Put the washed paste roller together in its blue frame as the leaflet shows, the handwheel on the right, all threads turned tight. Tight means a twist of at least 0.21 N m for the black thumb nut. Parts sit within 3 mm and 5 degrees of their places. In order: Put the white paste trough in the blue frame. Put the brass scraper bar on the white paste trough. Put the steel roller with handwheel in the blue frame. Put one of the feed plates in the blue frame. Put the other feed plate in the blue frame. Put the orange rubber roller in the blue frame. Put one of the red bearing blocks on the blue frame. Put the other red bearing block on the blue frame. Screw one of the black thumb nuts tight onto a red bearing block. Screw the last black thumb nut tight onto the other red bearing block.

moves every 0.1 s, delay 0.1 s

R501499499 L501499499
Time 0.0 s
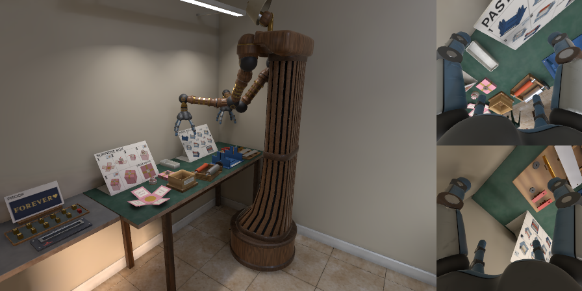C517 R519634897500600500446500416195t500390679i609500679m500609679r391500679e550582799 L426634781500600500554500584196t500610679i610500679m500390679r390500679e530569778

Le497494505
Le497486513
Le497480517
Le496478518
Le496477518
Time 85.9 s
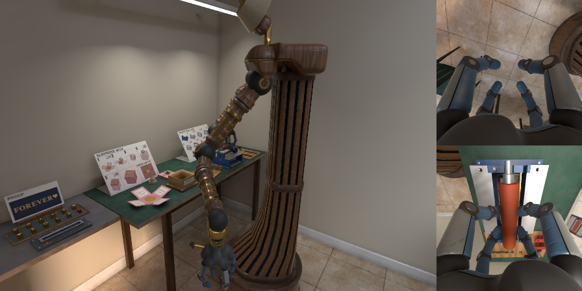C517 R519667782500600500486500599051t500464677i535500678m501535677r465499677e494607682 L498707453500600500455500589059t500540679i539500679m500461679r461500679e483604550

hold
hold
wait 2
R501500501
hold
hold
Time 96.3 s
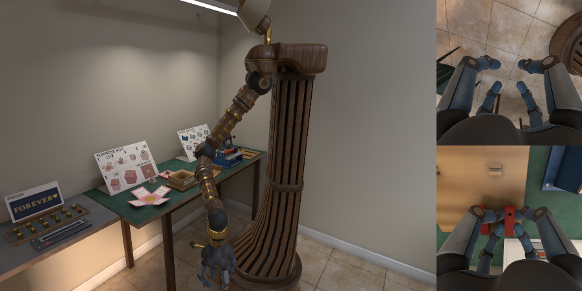C517 R515695846500600500401500483029t500476678i525502678m501524678r475498677e514607744 L498707453500600500455500589059t500540679i539500679m500461679r461500679e483603550

Ri488495494r509504496
Ri488494494
hold
R500498500
R500491500
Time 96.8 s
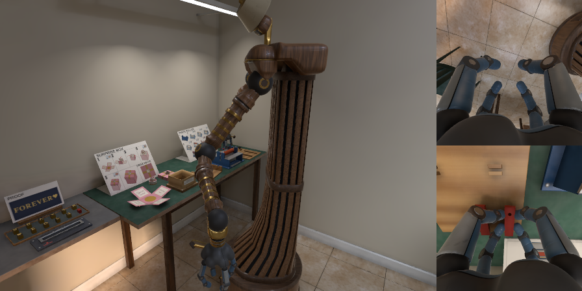C517 R515695846500600500401500483029t500476678i525502678m502524677r475498677e514607744 L498707453500600500455500589059t500540679i539500679m500461679r461500679e483603550

R501481500i488493494m496489495r509505496
R501469499e491496498
R501460499e488495498
R500453500e489494500
R500449498i487492494r509506496e489493501
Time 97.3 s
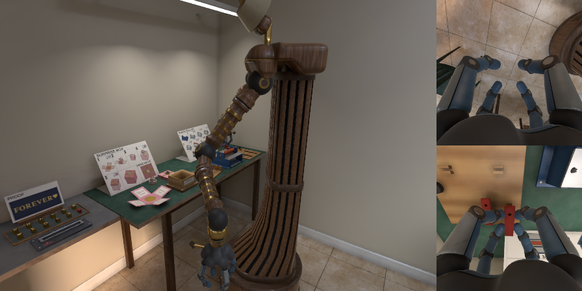C517 R515683846500600500401500483029t500476678i525502678m502524678r475499677e511606742 L499707453500600500455500589059t500540679i539500679m500461679r461500679e483603550

R499450491e489495496
R499457481e490500489
R497471467i487491493m495489494
R495484455499501500500
R494493449
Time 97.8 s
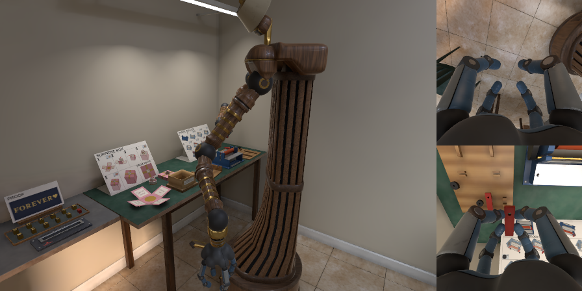C517 R514659838500600501401500483029t500475678i525501678m502524678r475499677e506607735 L499707454500600500455500589059t500540679i539500679m500461679r461500679e483603550

R495498448r508507496e509520457
R495501449e512518458
R494501452
R496501458e524516469
R497501465m494489495r508507496
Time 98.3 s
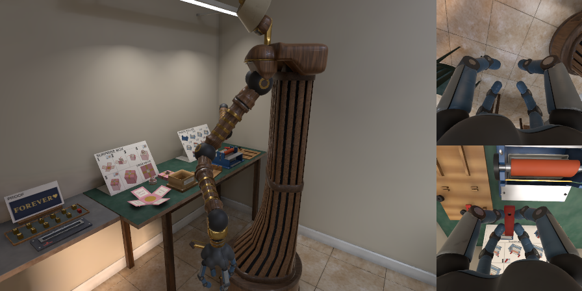C517 R510658811500600502401500484029t500475678i525501678m502524677r475499677e514618711 L498707453500600500455500589059t500540679i539500679m500461679r461500679e483603550

R497501469498501500500e511507478
R497500470e499502475
R497500469e494499473
R497500468498500500500e490496471
R496500467e482491467
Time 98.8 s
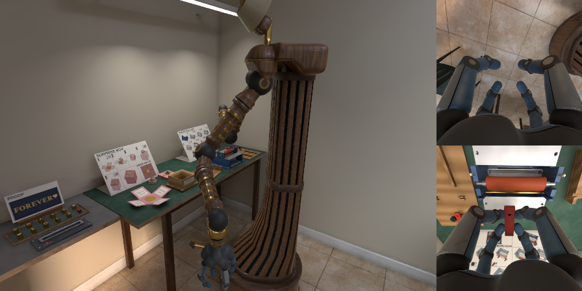C517 R508657793500600502401500485029t500475678i525501678m502524678r475499677e521623695 L498707453500600500455500589059t500540679i539500679m500461679r461500679e483603550

R496501463e472484459
R495501458t501509495m493489495r508508496e465477452
R495500455e466473450
R495501455499501499500e480477452
R497505465e488481462
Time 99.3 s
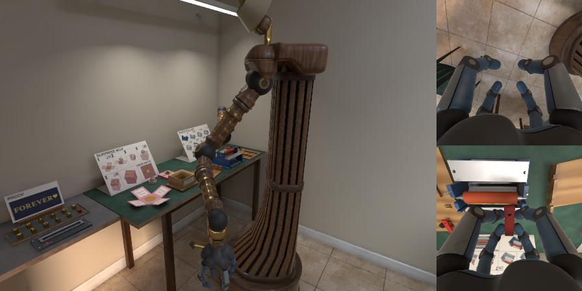C517 R505658772499600501401499485029t500476678i525501678m502524678r475500677e507613671 L498707453500600500455500589059t500540679i539500679m500461679r461500679e483603550

R499509481e485482478
R500509494e486487491
Rt501509495m492489494e493494498
hold
R501500500
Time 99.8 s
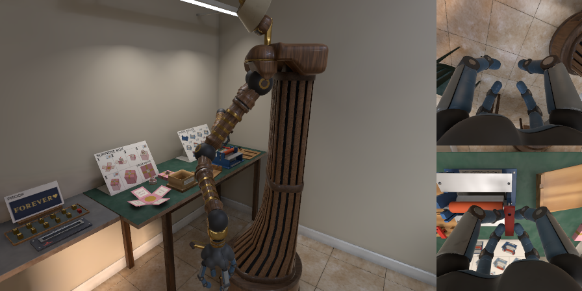C517 R504661761500600500401500486029t500476678i525501678m502524678r475500677e501606659 L498707453500600500455500589059t500540679i539500679m500461679r461500679e483603551

hold
hold
hold
hold
hold
R501500503
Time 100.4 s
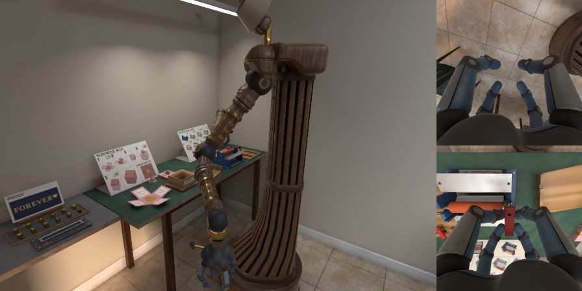C517 R504661761500600500401500486029t500475678i525501678m501524678r475500677e501606659 L499707453500600500455500589059t500540679i539500679m500461679r461500679e483603550

hold
hold
Rt501509496m491489494
hold
R501501501
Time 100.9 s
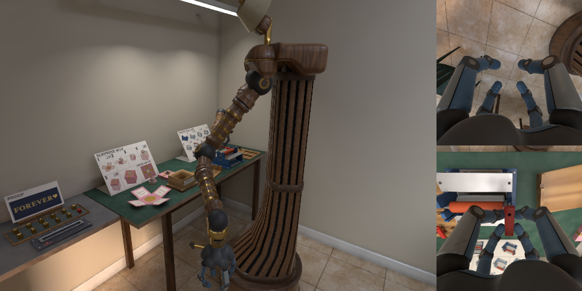C517 R504661762500600500401500486029t500475678i525501678m501524678r475499677e501606659 L498707453500600500455500589059t500540679i539500679m500461679r461500679e483603550

R502506500499500500500
R503511500498499501500
R503513500
R503512500499499501500
R502509500
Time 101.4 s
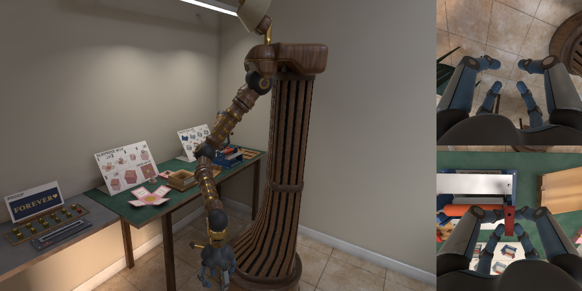C517 R505666761499600498401499485029t500475678i525501678m501524678r475499677e501606660 L498707453500600500455500589059t500540679i539500679m500461679r461500679e483603550

R502507500
R501506501
R501505501
Rt501509496
Rt501509496
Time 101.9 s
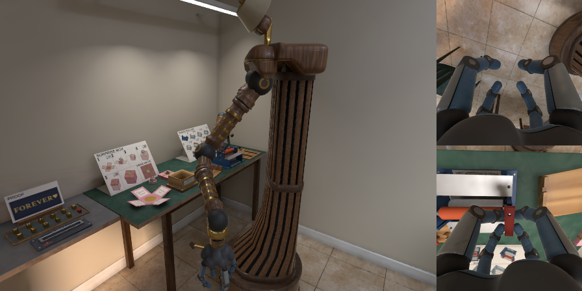C517 R505669761499600498401498484029t500475678i525501678m501524678r475499677e502607659 L498707453500600500455500589059t500540679i539500679m500461679r461500679e483603550

Rt501509496
Rt501509495
Rt501509495
Rt501509495
R501501501t501509496
R501504501t501509496
R502506501t501509496
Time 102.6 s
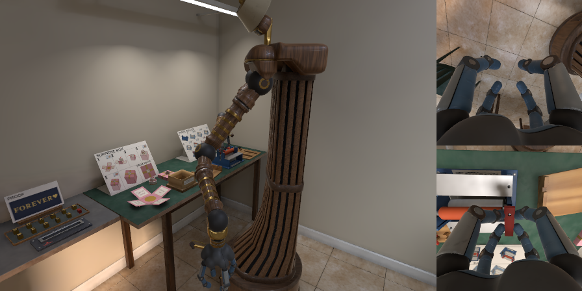C517 R505669761499600498401498484029t500476678i525501678m501524678r475499677e502607659 L498707453500600500455500589059t500540679i539500679m500461679r461500679e483603550

R501507501t501509495
R501507500t501507496i491496495m496492496r507504497
Rt500502499i497498499m498497499r502502499
R501501501t500499500i501500500m500501500r499500500
Rt500498500i501499500r498500500
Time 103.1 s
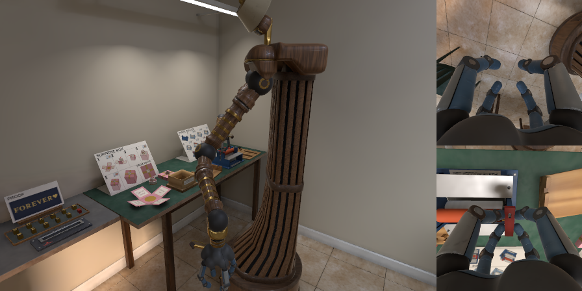C517 R505672761499600498401498484030t500476678i525502678m501525678r475499677e503607659 L498707453500600500455500589059t500540679i539500679m500461679r461500679e483603550

Rt500498500i502499500m499502500r498501500
Rt500497500i502499500m499502500r497501500
Rt500494500i506498500m499506500r494501500
Rt500493500i507498500m498507500r492501501
Rt500495501i505498501m499506501r494501502
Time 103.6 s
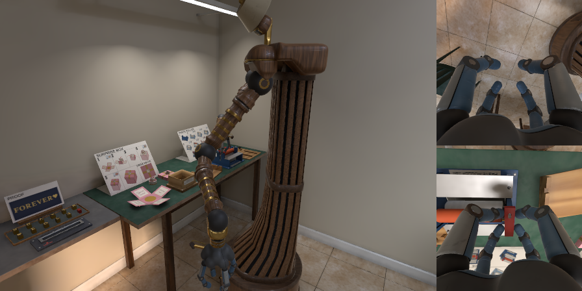C517 R505673761499600498401498484040t500470678i530501678m501529678r470499677e503607659 L498707453500600500455500589059t500540679i539500679m500461679r461500679e483603550

Rr498501501
Rm500501501
Rr501500500
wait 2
R502490501
R502480502t500498500i502500500m500502500r498500500
R502474508
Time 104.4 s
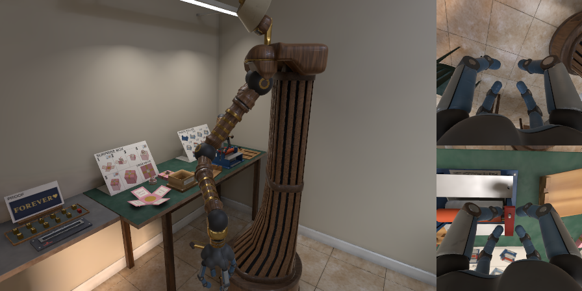C517 R505670761499600498401498484048t500466679i534500679m500534679r466500679e503607660 L498707453500600500455500589059t500540679i539500679m500461679r461500679e483603550

R504474516e484496519
R506485527e477493530
R508496537e486501538
R509501544e497508543
R511501549e501509547
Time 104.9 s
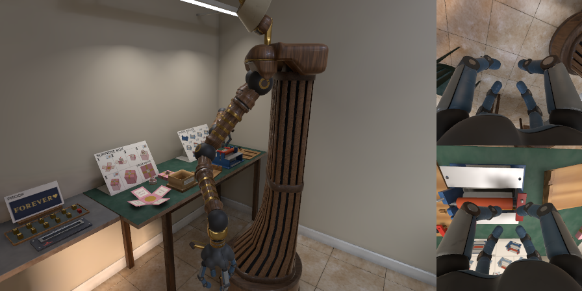C517 R507661772499600498401499484052t500464679i536500679m500536679r464500679e496607672 L498707453500600500455500589059t500540679i539500679m500461679r461500679e483603550

R512501551501500500500e502507549
R512501551e502504548
R510501550e500499546
R510501549e498495545
R510501550e488485546
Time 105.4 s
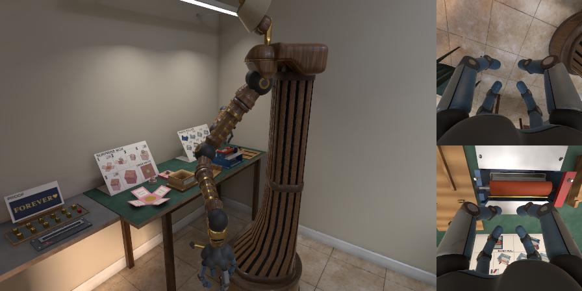C517 R512662799500600497401499484052t500464679i536500679m500536679r464500679e497609701 L499707453500600500455500589059t500540679i539500679m500461679r461500679e483603550

R511501551e485479547
R510500552503500500500e493481547
R510501553e502485546
R510501552e506485546
R511501552e508483546
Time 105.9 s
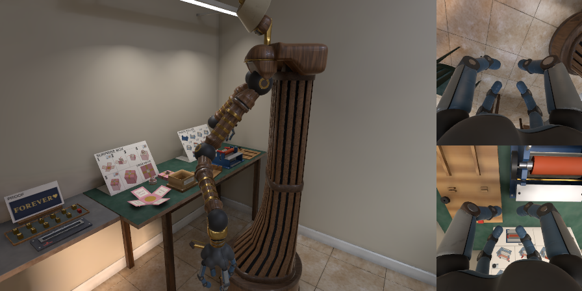C517 R518662827500600498401499484052t500464679i536500679m500536679r464500679e493600729 L498707453500600500455500589059t500540679i539500679m500461679r461500679e483603550

R510503551e510482544
R509510548502499500500e514484541
R507519541e521493533
R505529529
R503532516
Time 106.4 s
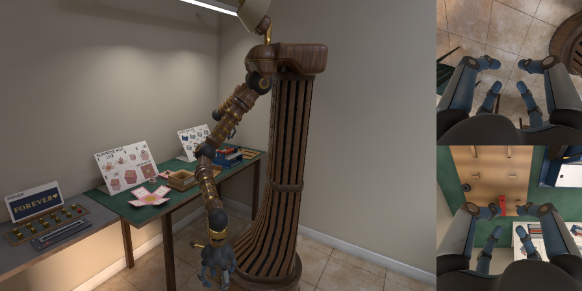C517 R523667854500600497401500483052t500464679i536500679m500536679r464500679e502591754 L499707454500600500455500589059t500540679i539500679m500461679r461500679e483603550

R501527507
R499519502
R498509499
hold
hold
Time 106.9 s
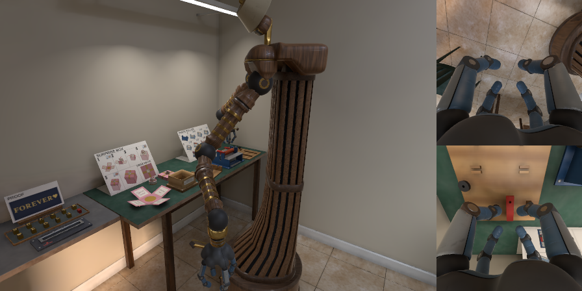C517 R523680859500600499401500483052t500464679i536500679m500536679r464500679e508593759 L498707454500600500455500589059t500540679i539500679m500461679r461500679e483603550

hold
hold
hold
R501499498
R501498498
hold
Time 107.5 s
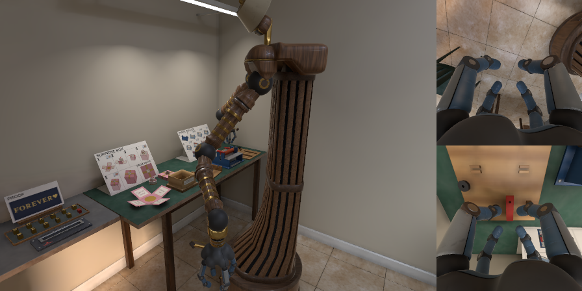C517 R523680859500600499401500483052t500464679i536500679m500536679r464500679e508593758 L499707454500600500455500589059t500540679i539500679m500461679r461500679e483603550

hold
R500501499
R501509498
R501518497501500500500
R501525498
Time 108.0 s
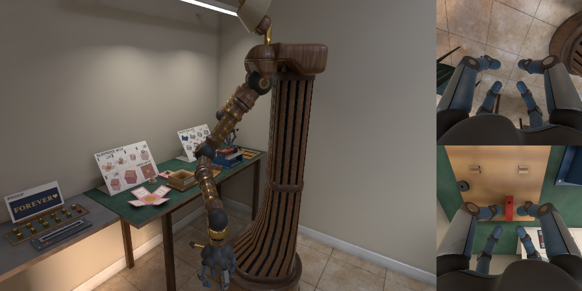C517 R523682858500600499401500483052t500464679i536500679m500536679r464500679e508594758 L499707453500600500455500589059t500540679i539500679m500461679r461500679e483603550

R501528499e508502504
R502524499
R500516499
R501507499
hold
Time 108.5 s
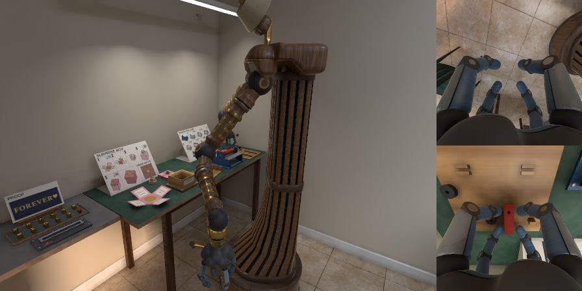C517 R523695858500600500401500483052t500464679i536500679m500536679r464500679e512595759 L499707454500600500455500589059t500540679i539500679m500461679r461500679e483603550

hold
Rt500503500i497500500m500497500r502500500
Rt500509500i491500500m500491500r508500500
Rt500504500i498500500m500498500r502500500
Rt500504498i493500497m500493497r507500498
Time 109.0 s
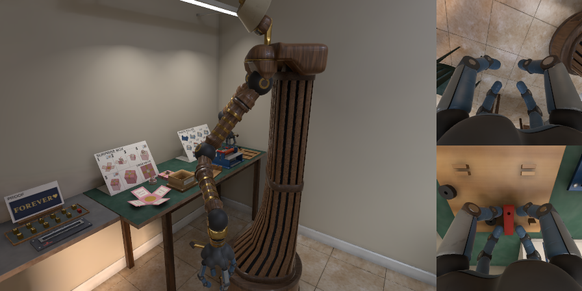C517 R523695858500600500401500483046t500467679i533500679m500533679r466500679e512595759 L499707454500600500455500589059t500540679i539500679m500461679r461500679e483603550

Rt500508496i488500495m500488495r512500495
Rt500511495i484500493m500484493r516500493
Ri487500495r513500495
Ri490498496m498490496r510502496
Ri490496496
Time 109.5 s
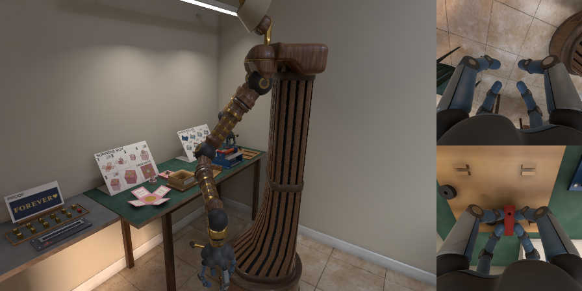C517 R524695858500600500401500483029t500475677i524503676m502523676r476498676e512596759 L499707454500600500455500589059t500540679i539500679m500461679r461500679e483603550

Ri490495496m496492497r508505497
Ri490494495m496492496r508505496
hold
hold
R501491500i490493495m495492496r508506496
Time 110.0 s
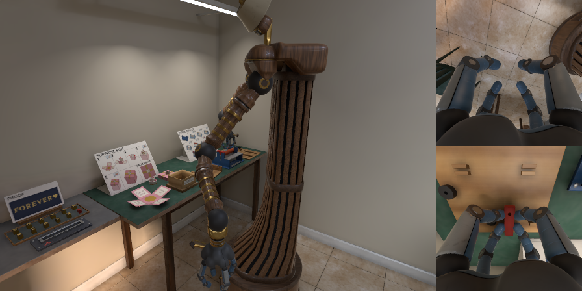C517 R524695858500600500401500483029t500475677i524502677m502523676r476498676e512595759 L499707454500600500455500589059t500540679i539500679m500461679r461500679e483603550

R501482500
R500471499
R501462499i490492495m494492496r508507496e485493496
R501454499
R501451498
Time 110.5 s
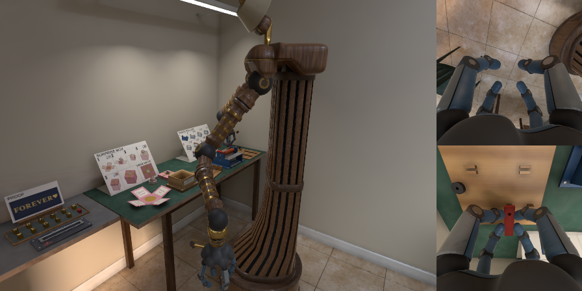C517 R524684858500600501401500483029t500475677i524502677m502523676r476498676e508594757 L499707454500600500455500589059t500540679i539500679m500461679r461500679e483603550

R502451493
R503455486i490491494m493492496r508508496e484495491
R506468473e484503481
R508480460499501500500e488513470
R510491452e493519462
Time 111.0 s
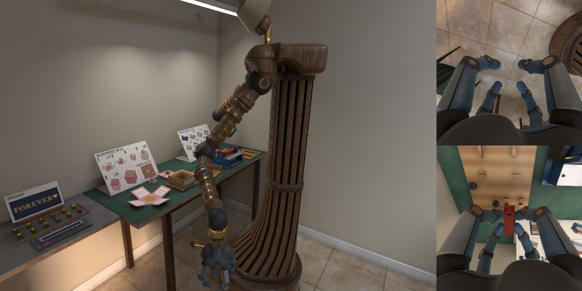C517 R525660852500600501401500483029t500475677i524502676m502523676r476498676e500593750 L499707454500600500455500589059t500540679i539500679m500461679r461500679e483604550

R510497450i490491495m492492496r508509496e497520460
R511500450498501500500e500521460
R510500450e502520460
R510500450e501516459
R510500451e488503462
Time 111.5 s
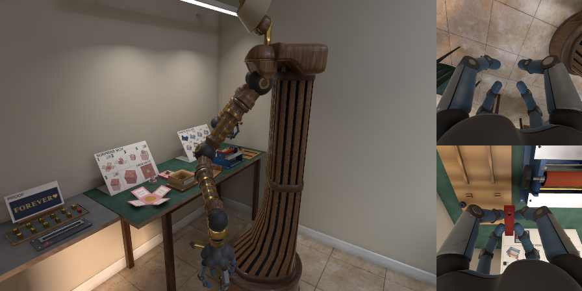C517 R530658825500600502401500485029t500475677i524501676m502523676r476499676e498605727 L499707453500600500455500589059t500540679i539500679m500461679r461500679e483604550

R510501453498501500500e474490468
R508502457m491492496r508509496e479491470
R506507471e492498478
R504510487498500499500
R502508497
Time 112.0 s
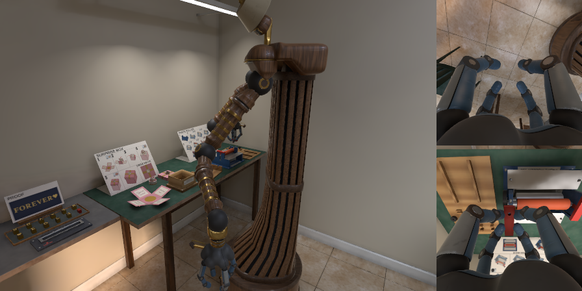C517 R534660802499600501401500486029t500475677i524501676m502523676r476499676e492605708 L498707453500600500455500589059t500540679i539500679m500461679r461500679e483603550

hold
R501501500
hold
Rt501506497m490491495
R501499500
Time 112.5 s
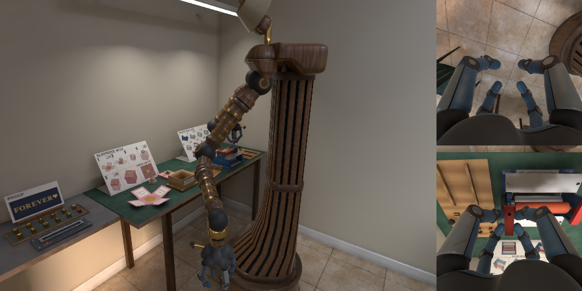C517 R534661801500600500401500486029t500475677i524501676m502523676r476499676e492605708 L498707453500600500455500589059t500540679i539500679m500461679r461500679e483603550

R502500500
R502506500501500500500
R502511499501499499500
R502512499501499499500
R503510499
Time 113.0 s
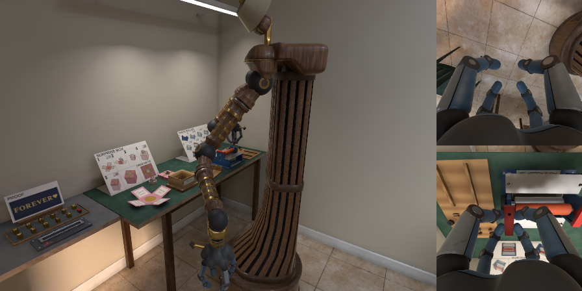C517 R534664801501600501401501485029t500475677i524502676m502523676r475498677e493606706 L499707453500600500455500589059t500540679i539500679m500461679r461500679e483603550

R502508499501500500500
R500506500
R500506501
R501506501
hold
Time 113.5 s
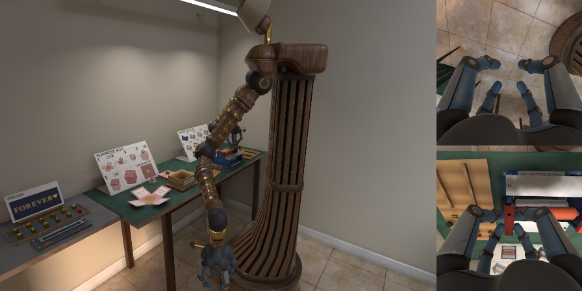C517 R535668800501600502401502485029t500475676i524502676m502523676r475498677e494607704 L498707453500600500455500589059t500540679i539500679m500461679r461500679e483603550

hold
hold
R501502501
R501500502t501505498i491490496
hold
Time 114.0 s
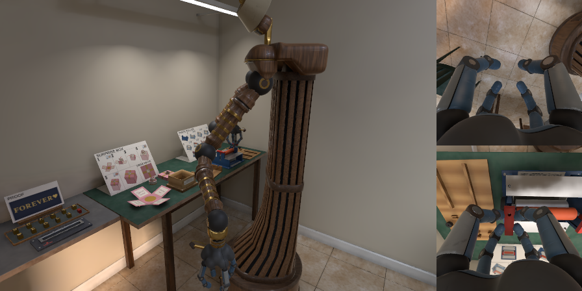C517 R535668801502600502401502485029t500475676i524502676m501523676r475498677e494607704 L499707453500600500455500589059t500540679i539500679m500461679r461500679e483603550

R501503501
R501504500e497498500
R501503500t501506498
Rt501506498
Rt501506497
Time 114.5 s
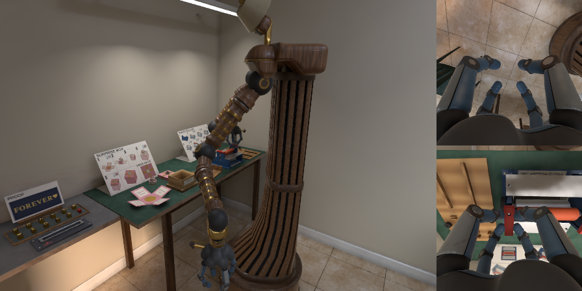C517 R534669801501600502401501485029t500474677i524501676m501523676r475498677e494607704 L498707453500600500455500589059t500540679i539500679m500461679r461500679e483604550

Rt501507497m491492496
Rt501507497
Rt501506497
hold
Rt501506497
Rt501506497
R502500501t501506497
Rt501506497
Rt501506497
Rt501507497
Rt501507497
Rt501506497
R501502500t501506497
R501505500t501506497
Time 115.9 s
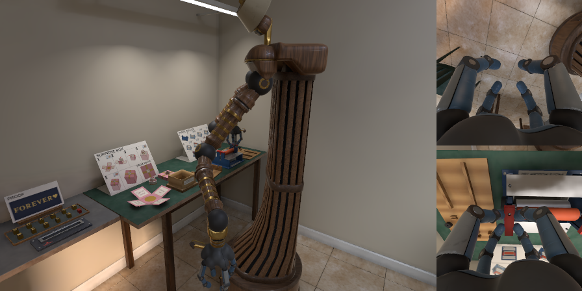C517 R535669801501600502401501485029t500475677i524502676m501523676r475498677e494607705 L498707453500600500455500589059t500540679i539500679m500461679r461500679e483603550

R501508500t501506497
R501508501t501506497
R501506500t501503498i495496498m496496498r505504498
R501502500t500501500i499500500m500499500r501500500
Rt500499500i501500500m500501500r499500500
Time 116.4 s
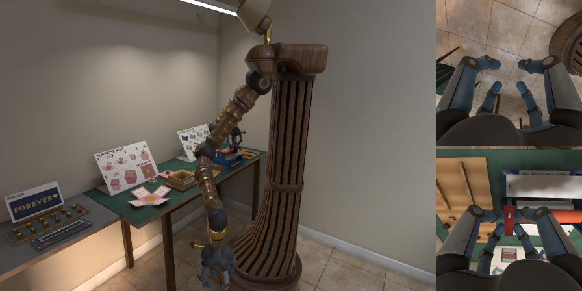C517 R535672801501600502401501485029t500474677i524502676m502523676r475498677e495608704 L498707453500600500455500589059t500540679i539500679m500461679r461500679e483603550

Rt500498500i502499500m499502500r498501500
Rt500497500i503499500m499503500r497501500
Rt500497500i503499500m499503500r497501500
Rt500497500i504499500m499504500r496501500
Ri502499500m499502500r498501500
